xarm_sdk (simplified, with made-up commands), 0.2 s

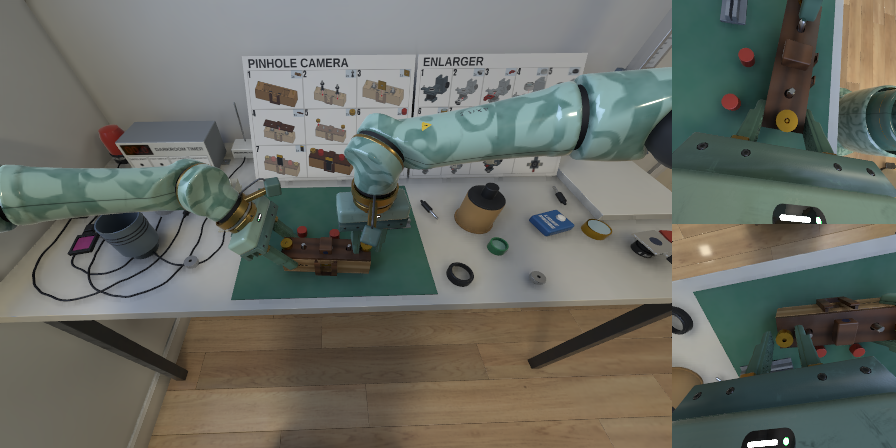R 503 -45 69, 0 -1 -100, -12 99 -1, 31. L 505 101 38, 0 -61 -80, -100 1 0, 48. Base. Head 2 49. Camera 205 3 472, 65 2 -76, 4 -100 0
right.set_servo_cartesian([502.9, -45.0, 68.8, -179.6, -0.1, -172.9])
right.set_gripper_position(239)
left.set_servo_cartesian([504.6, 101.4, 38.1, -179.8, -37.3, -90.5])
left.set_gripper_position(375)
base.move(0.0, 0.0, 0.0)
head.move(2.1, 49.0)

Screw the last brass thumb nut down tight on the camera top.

right.set_servo_cartesian([502.5, -44.8, 68.4, -179.8, -0.6, -153.0])
left.set_servo_cartesian([504.5, 101.5, 38.5, -179.7, -37.5, -90.6])
left.set_gripper_position(66)
base.move(0.0, -0.1, 0.0)
